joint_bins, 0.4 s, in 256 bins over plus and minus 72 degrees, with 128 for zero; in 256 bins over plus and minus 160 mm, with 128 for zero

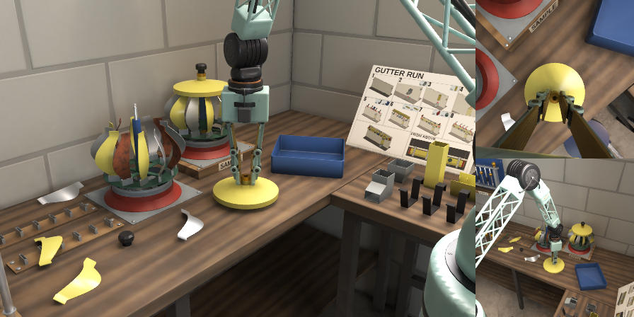R joints 18 46 109 0 25 -147, 732 -223 849, 0 0 -100, -78 -62 0, 26. Torso joints 149. Base. Camera -42 624 1371, 64 -67 -38, -73 -69 -1

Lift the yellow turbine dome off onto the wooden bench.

128 130 128 128 127 128 61 128 128 128 128
